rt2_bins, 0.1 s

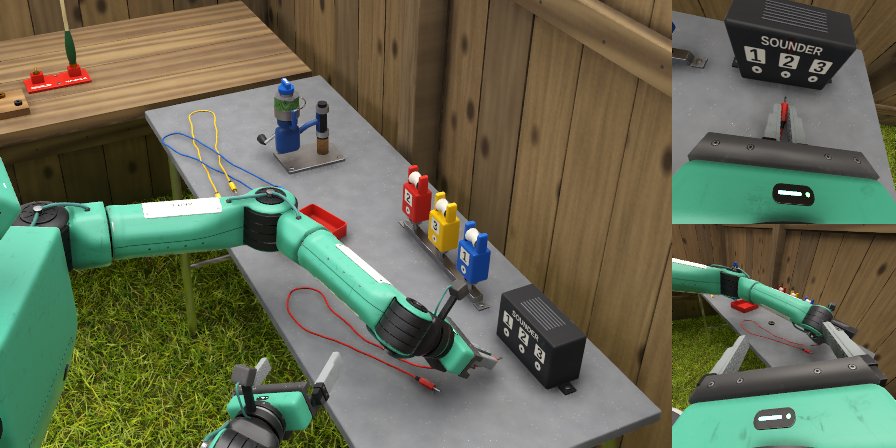R 537 -38 210, 31 95 -7, 89 -26 37, 110. L 839 168 40, 71 33 -62, 43 -90 1, 10. Base. Camera 633 -1029 1153, -3 82 -57, 100 4 0

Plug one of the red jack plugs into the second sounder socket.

0 128 128 128 128 128 128 0 130 129 127 128 128 129 255 128 128 128
